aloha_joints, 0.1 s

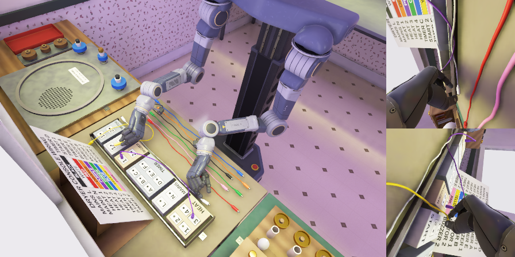R joints 14 18 -22 86 24 -42 -85, 630 -146 78, 76 -30 -58, 37 93 0, 0, tips 14 38 125, 17 54 126, 7 44 66, -10 41 60, -21 40 54. L joints -1 10 -27 85 -55 -69 8, 527 215 32, 17 80 -57, -98 19 -3, 11, tips 15 -29 125, 15 -65 126, 7 -44 75, -10 -40 66, -21 -39 59. Torso joints 575. Base. Camera 883 437 920, -47 -41 -78, -71 70 7
[-0.010, 0.181, -0.472, 1.488, -0.962, -1.197, 0.140, 0.11, 0.015, -0.029, 0.125, 0.015, -0.065, 0.126, 0.007, -0.044, 0.075, -0.010, -0.040, 0.066, -0.021, -0.039, 0.059, 0.247, 0.320, -0.383, 1.500, 0.413, -0.735, -1.489, 0.00, 0.014, 0.038, 0.125, 0.017, 0.054, 0.126, 0.007, 0.044, 0.066, -0.010, 0.041, 0.060, -0.021, 0.040, 0.054, 0.575, 0.000, 0.000, 0.000]

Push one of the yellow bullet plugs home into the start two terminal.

[-0.010, 0.182, -0.472, 1.488, -0.962, -1.197, 0.140, 0.11, 0.014, -0.028, 0.124, 0.015, -0.065, 0.126, 0.007, -0.044, 0.075, -0.010, -0.040, 0.066, -0.021, -0.040, 0.059, 0.214, 0.364, -0.362, 1.497, 0.350, -0.822, -1.349, 0.00, 0.016, 0.046, 0.123, 0.018, 0.046, 0.124, 0.007, 0.044, 0.066, -0.010, 0.041, 0.059, -0.021, 0.041, 0.054, 0.575, 0.000, 0.000, 0.000]
